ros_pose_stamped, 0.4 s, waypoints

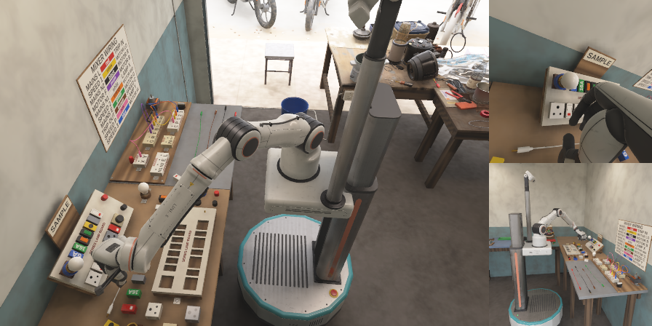R 670 475 104, 14 5 -99, 83 -56 9, 7, tips 25 46 154, 25 88 157, 9 62 105, -14 57 94, -30 55 85. Base. Camera 188 936 1132, 7 -70 -71, -100 -9 0
pose: {position: {x: 0.6704, y: 0.4752, z: 0.1043}, orientation: {x: 0.880, y: 0.470, z: 0.072, w: 0.010}}
gripper: {position: 0.0074}
thumb: {thumb_x: 0.0246, thumb_y: 0.0461, thumb_z: 0.1543}
index: {index_x: 0.0252, index_y: 0.0875, index_z: 0.1568}
middle: {middle_x: 0.0090, middle_y: 0.0621, middle_z: 0.1051}
ring: {ring_x: -0.0138, ring_y: 0.0573, ring_z: 0.0935}
little: {little_x: -0.0302, little_y: 0.0553, little_z: 0.0846}
base: {forward: 0.0000, left: 0.0000, turn_left: 0.000}

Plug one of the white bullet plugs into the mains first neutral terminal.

pose: {position: {x: 0.6703, y: 0.4745, z: 0.1046}, orientation: {x: 0.880, y: 0.470, z: 0.072, w: 0.009}}
gripper: {position: 0.0068}
thumb: {thumb_x: 0.0246, thumb_y: 0.0462, thumb_z: 0.1543}
index: {index_x: 0.0249, index_y: 0.0873, index_z: 0.1560}
middle: {middle_x: 0.0089, middle_y: 0.0622, middle_z: 0.1052}
ring: {ring_x: -0.0139, ring_y: 0.0574, ring_z: 0.0936}
little: {little_x: -0.0302, little_y: 0.0557, little_z: 0.0845}
base: {forward: 0.0001, left: 0.0577, turn_left: 0.000}
